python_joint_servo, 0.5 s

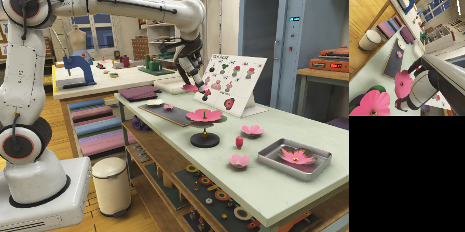R joints -2 10 90 20 82 -137, 623 169 202, 35 7 -94, -13 99 2, 70, tips 21 5 177, 21 129 178, 9 64 89, -14 61 79, -31 59 72. Torso joints 405. Base. Camera 364 -680 398, 19 92 -34, 97 -22 -6
arm.servo_j([-0.042, 0.173, 1.579, 0.347, 1.428, -2.398])
arm.gripper.move(0.070)
arm.move_thumb(0.021, 0.005, 0.177)
arm.move_index(0.021, 0.129, 0.178)
arm.move_middle(0.009, 0.064, 0.089)
arm.move_ring(-0.014, 0.061, 0.079)
arm.move_little(-0.031, 0.059, 0.072)
torso.move(0.405)
base.move(0.000, 0.000, 0.000)

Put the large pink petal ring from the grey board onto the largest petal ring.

arm.servo_j([0.131, 0.207, 1.538, 0.270, 1.601, -2.580])
arm.gripper.move(0.055)
arm.move_thumb(0.022, 0.019, 0.177)
arm.move_index(0.022, 0.116, 0.179)
arm.move_ring(-0.014, 0.061, 0.080)
arm.move_little(-0.030, 0.059, 0.073)
